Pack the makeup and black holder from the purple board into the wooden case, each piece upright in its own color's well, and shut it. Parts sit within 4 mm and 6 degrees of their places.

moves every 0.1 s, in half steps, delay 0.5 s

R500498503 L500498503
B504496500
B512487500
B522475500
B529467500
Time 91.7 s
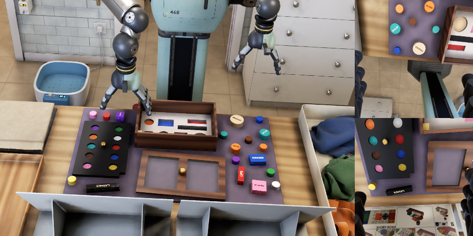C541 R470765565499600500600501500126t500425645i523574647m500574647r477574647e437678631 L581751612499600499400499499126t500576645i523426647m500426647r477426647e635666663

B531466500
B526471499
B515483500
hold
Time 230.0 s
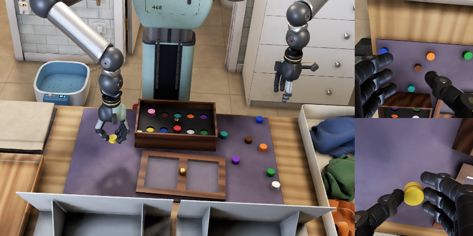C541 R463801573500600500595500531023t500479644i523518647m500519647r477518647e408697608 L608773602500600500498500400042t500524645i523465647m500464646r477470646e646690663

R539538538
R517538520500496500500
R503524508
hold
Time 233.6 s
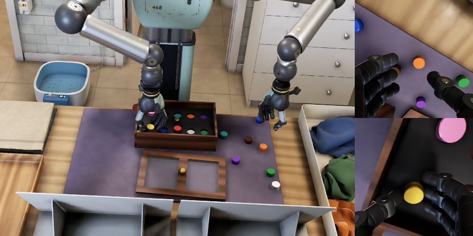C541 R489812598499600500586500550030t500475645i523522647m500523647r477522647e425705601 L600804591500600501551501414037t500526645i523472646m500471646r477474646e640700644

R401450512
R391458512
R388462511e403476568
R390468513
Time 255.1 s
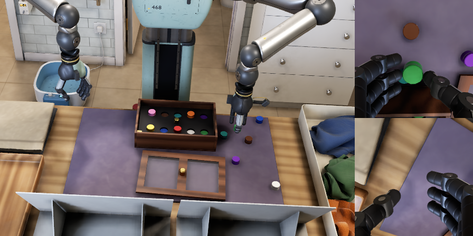C541 R421786604500600500586500550035t500473645i523526647m500526647r477525647e368696650 L575810597500600500478500402027t500521645i523475646m500477647r477476646e631703630

hold
hold
hold
L501500502
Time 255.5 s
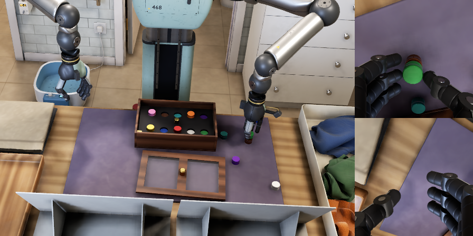C541 R421786604500600500586500550035t500473645i523526647m500526647r477525647e368696650 L584817597500600501461501408027t500521645i523475646m500477647r477476646e635708635

Li500505500m500504500r500504500
hold
L500498503
Lm500505499
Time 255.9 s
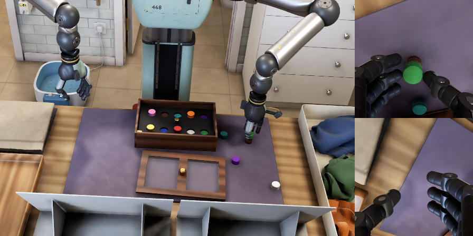C541 R421786604500600500586500550035t500473645i523526647m500526647r477525647e368696650 L584816597499600500460500408027t500521645i523475646m500477647r477476646e635708636

Lt500499500m500506499
Lm500507499
Lt500497500m500507499
hold
Lt500495499m500506498
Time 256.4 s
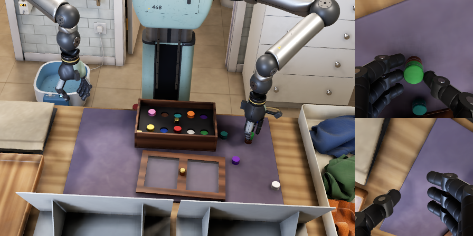C541 R421786604500600500586500550035t500473645i523526647m500526647r477525647e368696650 L584816597499600500460500408025t500522645i523480646m500479647r477480646e635708636

hold
hold
L501502502
L501504502
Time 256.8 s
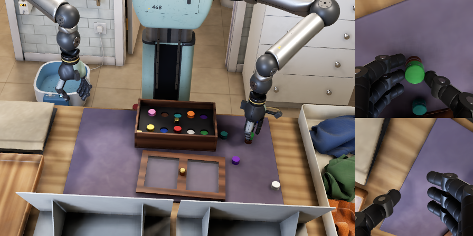C541 R421786604500600500586500550035t500473645i523526647m500526647r477525647e368696650 L584816597499600500460500408024t500523646i523480646m500481647r477480646e635708636

L500504503
L498502501
hold
hold
hold
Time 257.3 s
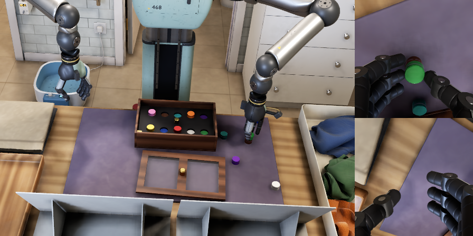C541 R421786604500600500586500550035t500473645i523526647m500526647r477525647e368696650 L584817597499600500460500408024t500522646i523480646m500481647r477480646e635708636

Lt500511500i500494501m500490500r500494501
Lt500517499i500494500m500491499
Lm500491499
Lt500505499i500497500m500496500
